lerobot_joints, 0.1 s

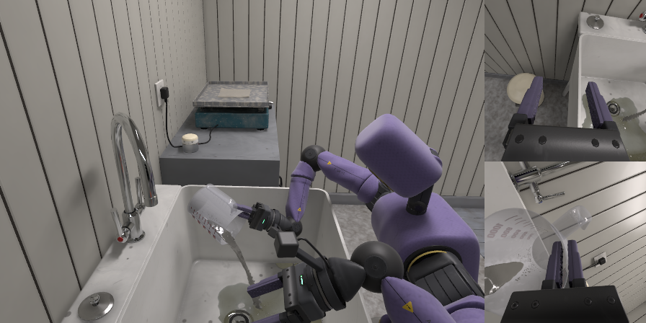R joints -57 135 28 120 -46 -92 59, 484 -174 336, 91 11 40, -38 -17 91, 7. L joints 152 80 -100 124 77 -74 46, 420 261 462, 87 0 -50, 0 -100 0, 55. Torso joints 164. Camera 417 586 853, 6 -90 -43, -100 -6 -1
{"right_j1.pos": -56.8, "right_j2.pos": 134.8, "right_j3.pos": 28.0, "right_j4.pos": 119.7, "right_j5.pos": -45.9, "right_j6.pos": -92.1, "right_j7.pos": 59.5, "right_grip.pos": 10, "left_j1.pos": 152.3, "left_j2.pos": 80.1, "left_j3.pos": -99.7, "left_j4.pos": 123.6, "left_j5.pos": 76.8, "left_j6.pos": -74.1, "left_j7.pos": 45.6, "left_grip.pos": 81, "t1.pos": 164.3}

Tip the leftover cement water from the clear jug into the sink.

{"right_j1.pos": -57.6, "right_j2.pos": 135.6, "right_j3.pos": 28.1, "right_j4.pos": 118.8, "right_j5.pos": -47.1, "right_j6.pos": -93.9, "right_j7.pos": 58.2, "right_grip.pos": 0, "left_j1.pos": 152.3, "left_j2.pos": 80.1, "left_j3.pos": -99.7, "left_j4.pos": 123.6, "left_j5.pos": 76.8, "left_j6.pos": -74.1, "left_j7.pos": 45.6, "left_grip.pos": 81, "t1.pos": 164.4}
